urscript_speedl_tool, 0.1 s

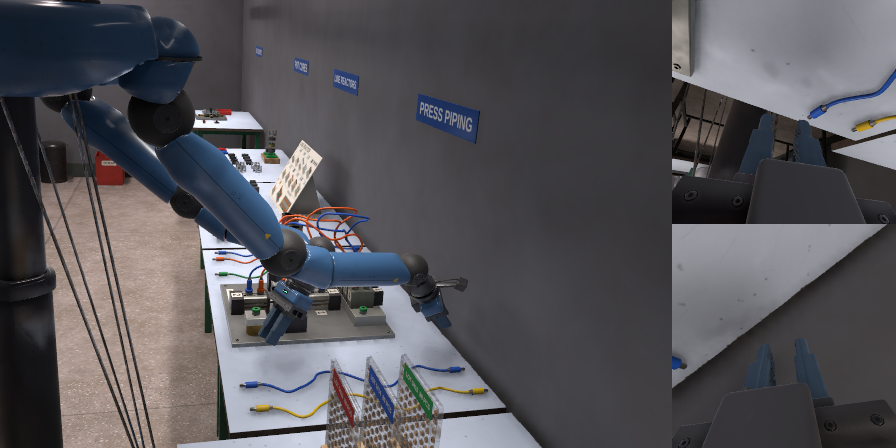R 313 667 1448, 48 74 47, -11 -48 87, 24. L -110 676 1314, -46 83 -31, 55 0 -83, 24. Base. Camera 1559, 2 29 96, 100 -7 0

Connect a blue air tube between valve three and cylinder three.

speedl(in_tool([0.000, 0.000, 0.000, 0.00, 0.00, 0.00]), a=5) # right
rq_move(190) # right
speedl(in_tool([0.000, 0.000, 0.000, 0.00, 0.00, 0.00]), a=5) # left
rq_move(190) # left
set_base([0.003, 0.002, -0.06])
